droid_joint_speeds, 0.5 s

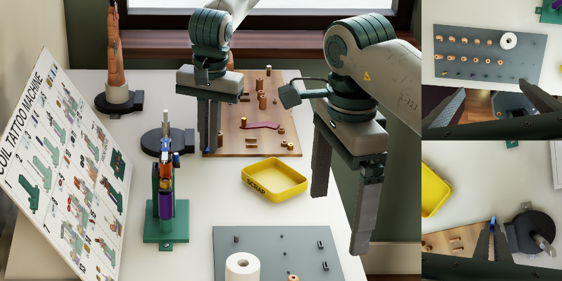R joints 63 48 -80 100 70 -83 -4, 586 -297 20, 0 0 -100, 83 -56 0, 10. L joints 73 42 -73 118 81 -101 73, 528 195 178, 0 0 -100, 0 -100 0, 128. Torso joints 755. Base. Camera 914 925 767, -23 -83 -50, -97 25 1

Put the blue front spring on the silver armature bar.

[0.13, -0.07, 0.05, 0.04, 0.09, -0.16, 0.01, 0.94, 0.00, 0.00, 0.00, 0.00, 0.00, 0.00, 0.00, 0.00, 0.000, 0.000, 0.000, 0.000]
